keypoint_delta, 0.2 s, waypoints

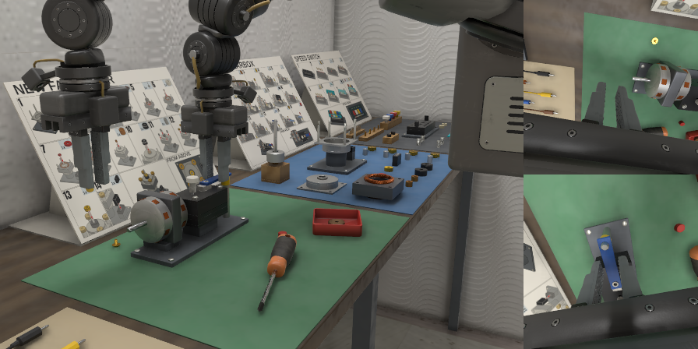R -83 246 908, 0 100 0, 87 0 -50, 23. L -234 195 706, 0 100 0, 57 0 82, 15. Base. Camera 345, 0 26 96, 100 1 0

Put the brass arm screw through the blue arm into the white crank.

R513480513487499468479499474 L499501513499501500499500500 B500500500
